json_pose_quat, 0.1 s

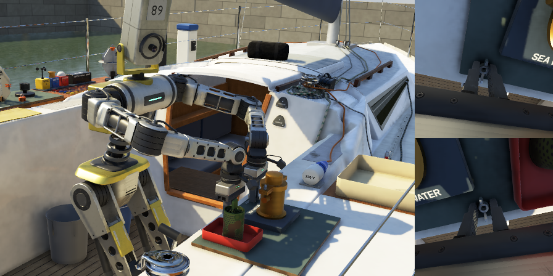R 463 -82 815, 0 0 -100, -2 -100 0, 23. L 462 108 816, 0 0 -100, 6 -100 0, 16. Base. Camera 1106 -1401 1485, -47 84 -27, 87 50 5
{"right": {"position": [0.463, -0.082, 0.815], "rotation": [0.001, 1.000, -0.012, 0.002], "gripper": 0.023}, "left": {"position": [0.462, 0.108, 0.816], "rotation": [0.001, 1.000, 0.028, -0.001], "gripper": 0.016}, "base": [0.000, 0.000, 0.000]}

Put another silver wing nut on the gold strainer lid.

{"right": {"gripper": 0.000}, "left": {"gripper": 0.000}}
